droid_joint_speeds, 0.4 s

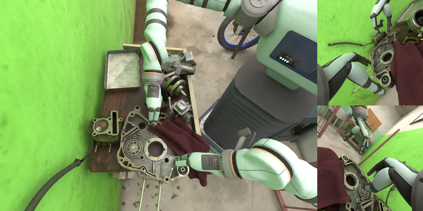R joints 76 85 -67 111 94 -24 12, 580 -215 150, 26 25 -93, 70 62 36, 13, tips 13 21 104, 13 57 105, 5 36 62. L joints 82 32 -50 88 80 -75 41, 599 -47 142, 7 -11 -99, -67 73 -12, 76, tips 13 6 104, 18 -82 107, 3 -84 105. Torso joints 158. Camera 723 -61 627, -34 -33 -88, -72 70 1

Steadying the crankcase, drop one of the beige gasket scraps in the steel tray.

[0.07, -0.55, -0.04, -0.45, -0.13, -0.02, -0.06, 0.76, 0.000, 0.000, 0.000, 0.000, 0.000, 0.000, 0.000, 0.000, -0.002, -0.13, -0.15, 0.10, -0.43, 0.39, 0.33, -1.27, 0.05, 0.000, 0.000, 0.000, 0.000, 0.000, 0.000, 0.000, 0.000, 0.000, 0.001]
